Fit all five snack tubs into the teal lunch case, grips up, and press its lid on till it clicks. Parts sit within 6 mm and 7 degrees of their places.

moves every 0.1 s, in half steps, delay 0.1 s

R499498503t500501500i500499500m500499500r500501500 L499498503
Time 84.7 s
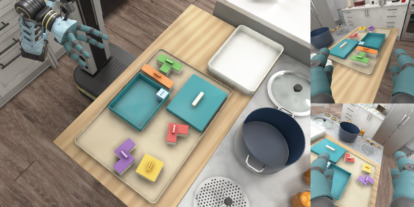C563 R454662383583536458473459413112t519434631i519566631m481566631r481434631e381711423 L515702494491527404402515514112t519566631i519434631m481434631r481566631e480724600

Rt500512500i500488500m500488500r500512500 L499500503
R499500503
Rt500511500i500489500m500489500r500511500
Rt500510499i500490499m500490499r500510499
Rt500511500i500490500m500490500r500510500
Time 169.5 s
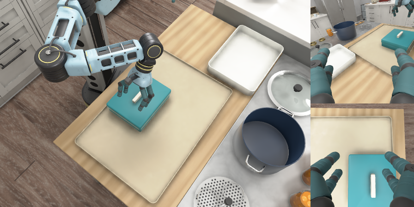C563 R482713367471587460419500558079t519452631i519548631m481548631r481452631e424665371 L537702493517527405402515487112t519566631i519434631m481434631r481566631e475724587

hold
hold
hold
hold
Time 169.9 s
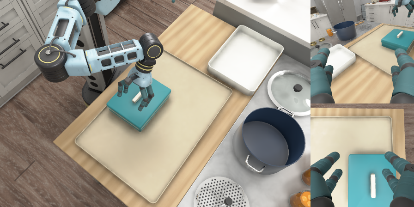C563 R482713367471587460419500558079t519452631i519548631m481548631r481452631e424665371 L537702493517527405402515487112t519566631i519434631m481434631r481566631e475724587

done
